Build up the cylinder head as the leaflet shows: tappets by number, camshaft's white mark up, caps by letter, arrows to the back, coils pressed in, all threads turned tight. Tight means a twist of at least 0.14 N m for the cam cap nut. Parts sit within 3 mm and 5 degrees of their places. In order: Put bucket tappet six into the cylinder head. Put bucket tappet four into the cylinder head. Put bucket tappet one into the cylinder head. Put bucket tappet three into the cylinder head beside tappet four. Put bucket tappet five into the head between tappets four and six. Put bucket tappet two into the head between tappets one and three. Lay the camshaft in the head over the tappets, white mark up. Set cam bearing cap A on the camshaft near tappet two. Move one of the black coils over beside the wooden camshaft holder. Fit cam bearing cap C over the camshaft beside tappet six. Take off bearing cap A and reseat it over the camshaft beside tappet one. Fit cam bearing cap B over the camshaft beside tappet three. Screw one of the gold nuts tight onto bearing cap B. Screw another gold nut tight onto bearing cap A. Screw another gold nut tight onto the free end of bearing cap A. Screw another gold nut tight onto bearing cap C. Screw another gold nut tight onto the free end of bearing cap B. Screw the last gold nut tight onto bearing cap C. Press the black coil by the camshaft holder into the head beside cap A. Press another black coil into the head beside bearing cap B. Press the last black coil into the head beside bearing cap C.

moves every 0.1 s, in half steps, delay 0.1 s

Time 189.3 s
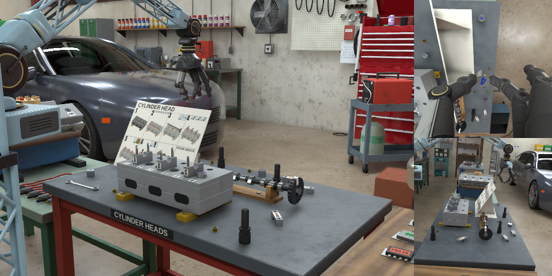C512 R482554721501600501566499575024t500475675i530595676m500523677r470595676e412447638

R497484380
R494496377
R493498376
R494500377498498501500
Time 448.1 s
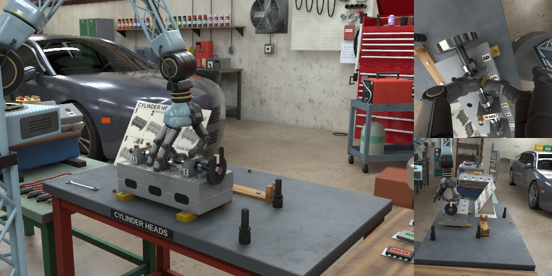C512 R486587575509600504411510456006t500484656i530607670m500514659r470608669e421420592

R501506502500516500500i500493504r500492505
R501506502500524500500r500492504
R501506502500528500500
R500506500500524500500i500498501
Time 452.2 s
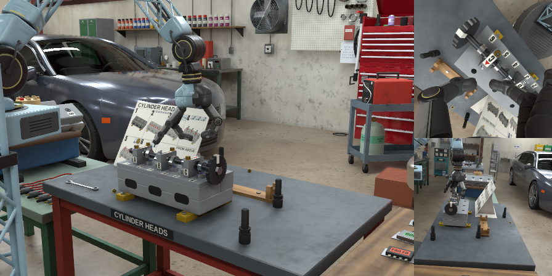C512 R495574592508600500400508495023t500476658i530625657m500522660r470623658e410422610

R560498612499484503500
R558500612499484503500
R560500612500484500500e522544539
R560502612500484500500
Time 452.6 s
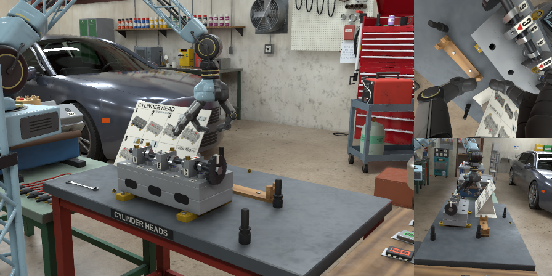C512 R508574616505600499402505483023t500476658i530625657m500522660r470623658e412432622

R560502610501484502500
R560508612501484502500
R560516610503484501500
R557532604503486501500
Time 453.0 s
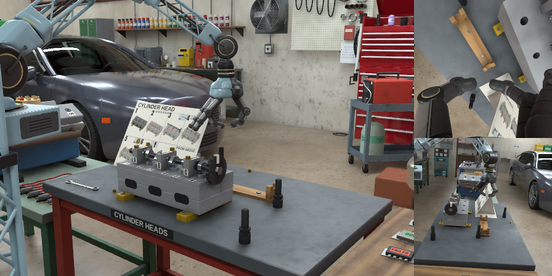C512 R521575640503600499404503471023t500476658i530625657m500522660r470623658e418444631

R555550599503486501500
R550568592503486501500
R546582583502488499500
R543590575502490499500
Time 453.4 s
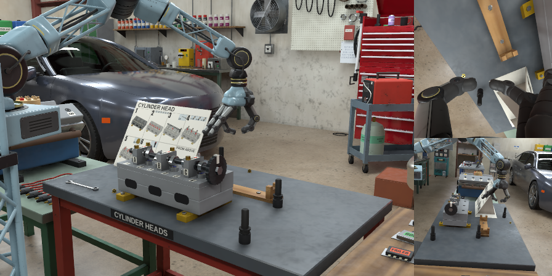C512 R532587661501600499408500461023t500476658i530625657m500522660r470623658e429463637

R540596572502490499500
R540594568502490499500
R536590563502492499500
R534578553504492498500
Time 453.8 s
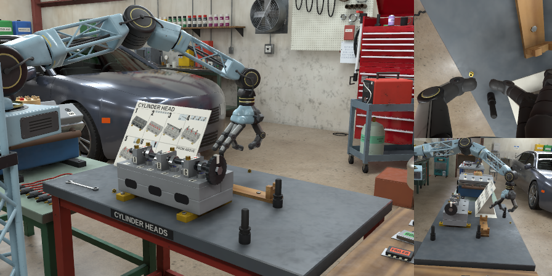C512 R539605675500600498411499455023t500476658i530625657m500522660r470623658e439488640

R528564543504494498500
R520544529504496498500e521578494
R510528515e508546499
R503516503e503518501
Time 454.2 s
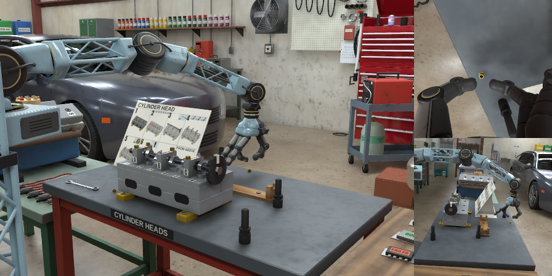C512 R545619685500600499413499451023t500476658i530625657m500522660r470623658e447510638

R503508497502500499500e501508502
R501506497e499504503
Re501500502
R499506498
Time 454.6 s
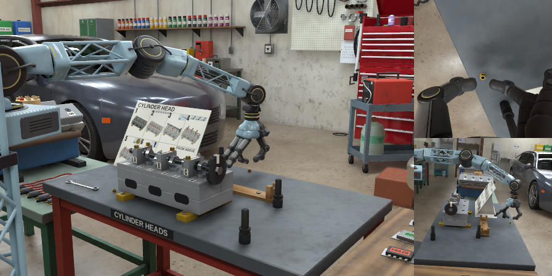C512 R545621685500600500413500451023t500476658i530625657m500522660r470623658e447513638

hold
hold
R499510503500482500500
R498520505500462500500
R496528506500448500500
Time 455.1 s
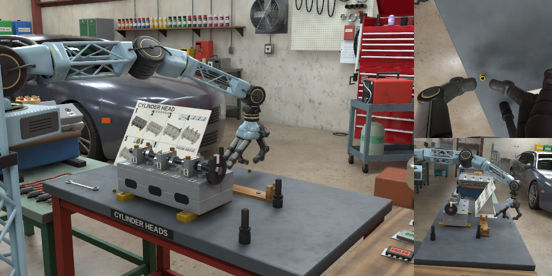C512 R545622685500600500416500446023t500476658i530625657m500522660r470623658e447514638

R497526508500442500500
R498526505500454500500
R497526503500472500500
R499520503500486500500
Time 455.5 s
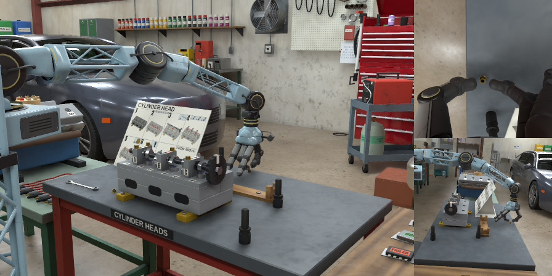C512 R545628687500600499442499419023t500476658i530625657m500522660r470623658e448519636

R500514500
hold
R500502500
hold
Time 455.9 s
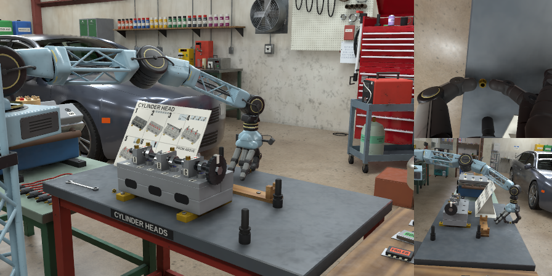C512 R545631687500600499447499415023t500476657i530625657m500522660r470623658e449522636

hold
R500504500
R500506500
Rt500499501
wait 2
Rt500503501m500497501
Rt500505501m500496501
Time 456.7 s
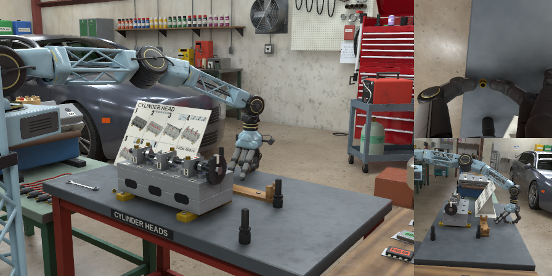C512 R545632687500600500447500415023t500476657i530625657m500522660r470623658e449522636

Rm500496500
Rt500504500m500495500
Rt500503500m500495500
hold
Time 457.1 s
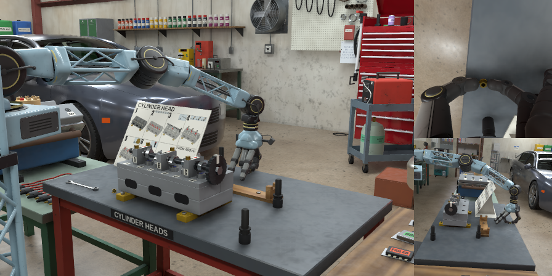C512 R545631687500600500447500415014t500480658i530625657m500518660r470623658e449522636

Rt500503500m500496500
Rt500499500i500499501m500499500r500501499
Rt500500499i500494505m500497498r500498502
Ri500493506r500495504
R499502498t500502500i500492506m500497499r500494505
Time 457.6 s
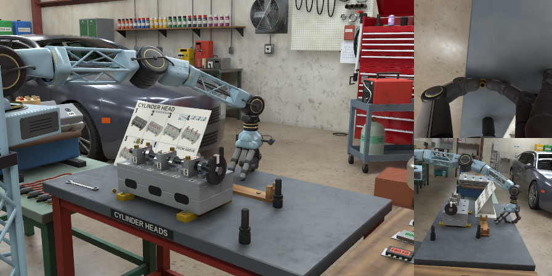C512 R545632687500600500447500415010t500481657i530622659m500515659r470622660e449522636

R500496500i500492506r500494505
R500490500i500492506r500495504
R500484500i500492505m500497499
R493472494t500502499i500492505
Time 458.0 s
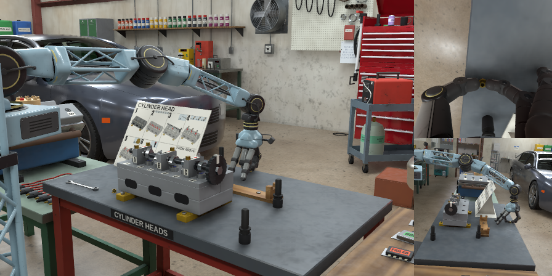C512 R545630687500600499447499415010t500482658i530614665m500515659r470615665e449521636

R484458483502496499500i500493504m500496499r500499501
R473448470502492499500
R460444456500490500500
R453442448498490501500
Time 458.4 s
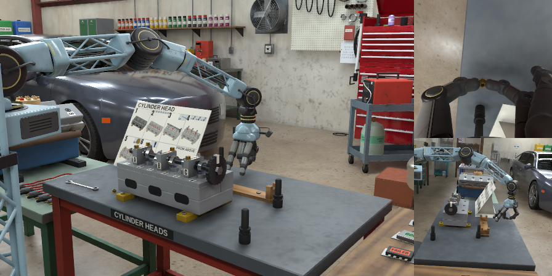C512 R542623683500600501449501414009t500482658i530606670m500514660r470614666e445506639

R448436441498488501500e448392517
R444430436498486501500e445392509
R442426431498484501500e451390496
R440424427498484501500
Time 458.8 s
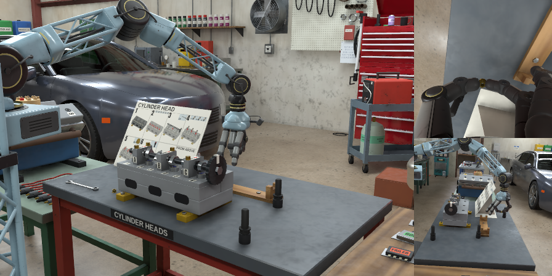C512 R531609671501600501457501410009t500482658i530606670m500514660r470614666e434481642

R441422429496484502500
R441424429497484503500
R438428428497484503500
R439432423498484501500
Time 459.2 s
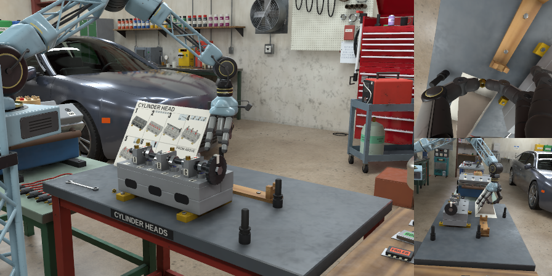C512 R518593656501600501468501405009t500482658i530606670m500514660r470614666e424457637

R433440419498484501500
R431452416498482501500
R430466412497480503500
R426478409497480503500
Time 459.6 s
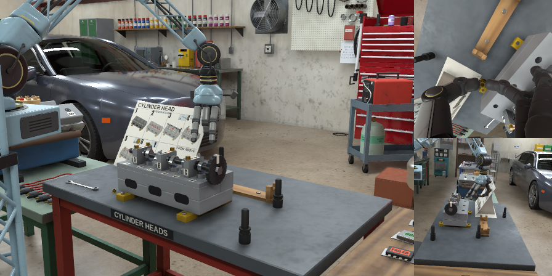C512 R501580636501600501482501402009t500482658i530606670m500514660r470614666e414437627

R425492410498482501500
R424500408498480501500
R424504408498480501500
R426506409498480501500
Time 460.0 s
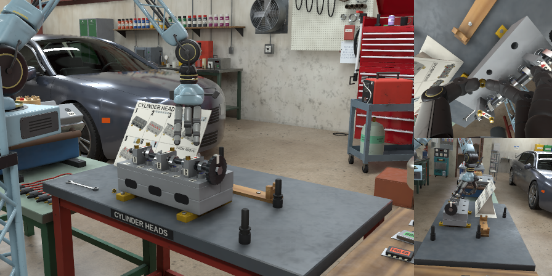C512 R484578617501600501498501400009t500482658i530606670m500514660r470614666e407423614

R425508412499482503500
R429508416499482503500
R442506431498486501500
R457504448498490501500
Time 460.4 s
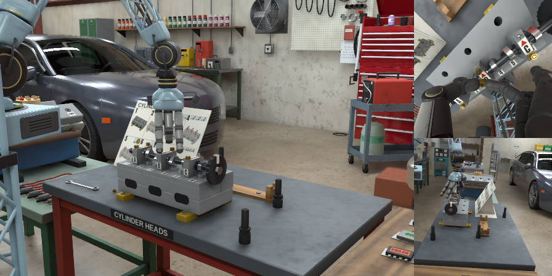C512 R469580598500600501511501401009t500482658i530606670m500514660r470614666e404414601

R476506473498494501500
R494510490
R500510500
R501508502
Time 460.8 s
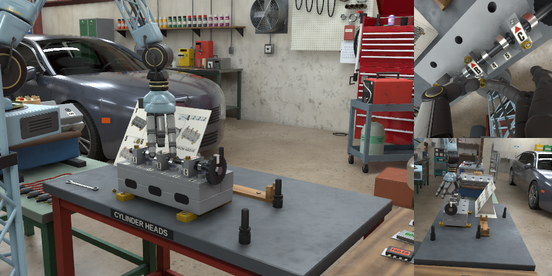C512 R465581593500600500515500401009t500482658i530606670m500514660r470614666e404412597

R500506500
R500504500
R500502500
hold
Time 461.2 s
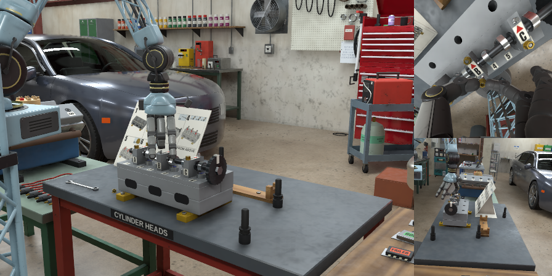C512 R464582593500600500515500401009t500482658i530606670m500514660r470614666e405413598

hold
R499510498
R499520498
R502518499
R500512500
